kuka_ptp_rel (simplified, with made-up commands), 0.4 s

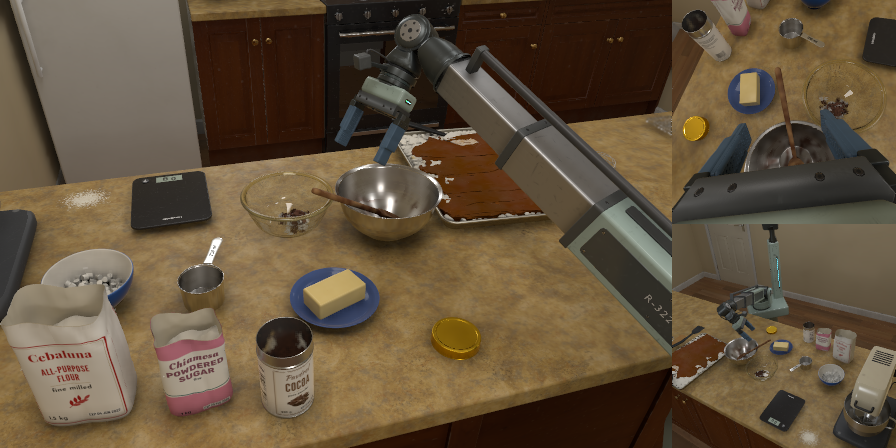R joints 23 113 139 151 39 -110 101, 763 -165 219, 19 56 -81, 94 -33 0, 94. Camera 356 668 682, 40 -72 -57, -87 -49 1

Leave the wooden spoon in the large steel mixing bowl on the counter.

END
